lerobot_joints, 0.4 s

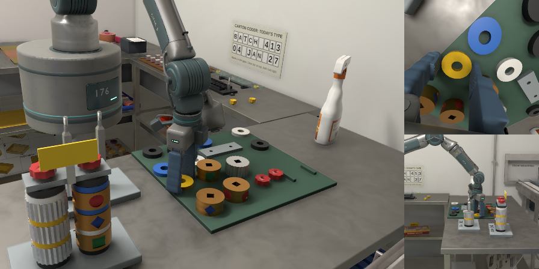R joints 20 63 75 8 45 -35, 649 -195 23, -2 11 -99, -18 98 11, 61. Torso joints 249. Camera 1083 -844 477, -48 78 -41, 83 55 7
{"j1.pos": 19.6, "j2.pos": 62.8, "j3.pos": 75.4, "j4.pos": 7.6, "j5.pos": 44.9, "j6.pos": -35.3, "grip.pos": 67, "t1.pos": 249.4}

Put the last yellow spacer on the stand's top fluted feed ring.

{"j1.pos": 19.6, "j2.pos": 62.9, "j3.pos": 75.3, "j4.pos": 7.7, "j5.pos": 45.1, "j6.pos": -35.4, "grip.pos": 45, "t1.pos": 249.3}
